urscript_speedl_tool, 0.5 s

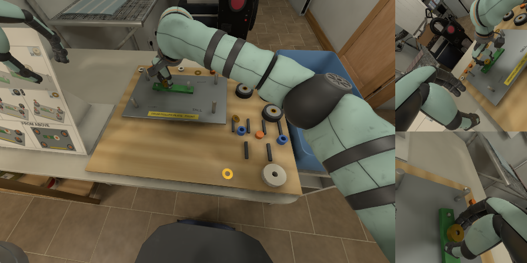R -117 334 397, 1 100 0, -63 1 78, 32, tips 12 17 104, 18 62 106, 4 62 105. L -260 150 228, 0 100 0, -29 0 -96, 42, tips 12 -12 104, 17 -66 105, 3 -67 105. Base. Head 7 42. Camera 393, -3 85 52, 100 4 0

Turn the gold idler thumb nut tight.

speedl(in_tool([-0.001, 0.003, 0.000, -0.01, -0.01, -1.39]), a=5) # right
rq_move(153) # right
set_thumb([0.000, 0.000, 0.000]) # right
set_index([0.000, 0.000, 0.000]) # right
set_middle([0.000, 0.000, 0.000]) # right
speedl(in_tool([-0.001, 0.000, 0.000, 0.00, 0.00, 0.00]), a=5) # left
rq_move(121) # left
set_thumb([0.000, 0.000, 0.000]) # left
set_index([0.000, 0.000, 0.000]) # left
set_middle([0.000, 0.000, 0.000]) # left
set_base([0.000, 0.000, 0.000])
set_head([0.00, 0.00])
